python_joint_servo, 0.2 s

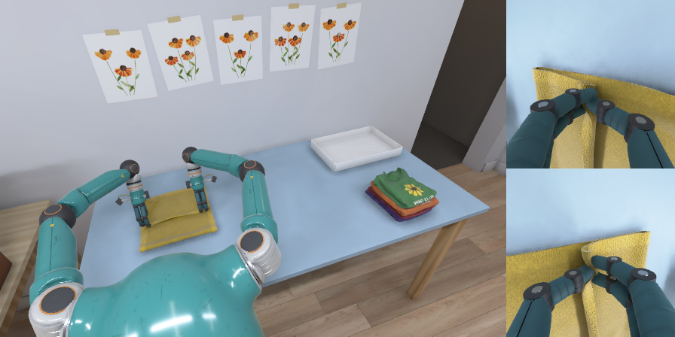R joints 117 46 -79 66 114 -105 -132, 536 -121 29, -45 1 -89, -89 0 45, 0, tips 0 -5 141, 12 8 145, -12 7 145. L joints 119 45 -82 65 -64 104 47, 536 116 29, -45 -1 -89, 89 -1 -45, 0, tips 0 3 142, 12 -1 143, -12 -11 147. Torso joints 323. Base. Camera -313 -127 843, 77 -21 -60, -30 -95 -6
right.servo_j([2.046, 0.802, -1.386, 1.152, 1.989, -1.824, -2.304])
right.gripper.move(0.000)
right.move_thumb(0.000, -0.005, 0.141)
right.move_index(0.012, 0.008, 0.145)
right.move_middle(-0.012, 0.007, 0.145)
left.servo_j([2.070, 0.786, -1.429, 1.133, -1.122, 1.814, 0.819])
left.gripper.move(0.000)
left.move_thumb(0.000, 0.003, 0.142)
left.move_index(0.012, -0.001, 0.143)
left.move_middle(-0.012, -0.011, 0.147)
torso.move(0.323)
base.move(0.000, 0.000, 0.000)

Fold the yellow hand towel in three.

right.servo_j([2.048, 0.796, -1.389, 1.145, 1.989, -1.831, -2.304])
right.move_thumb(0.000, 0.014, 0.130)
right.move_index(0.012, -0.010, 0.136)
right.move_middle(-0.012, -0.010, 0.135)
left.servo_j([2.070, 0.787, -1.429, 1.135, -1.122, 1.813, 0.820])
left.move_thumb(0.000, -0.002, 0.140)
left.move_index(0.012, -0.001, 0.142)
left.move_middle(-0.012, 0.001, 0.142)
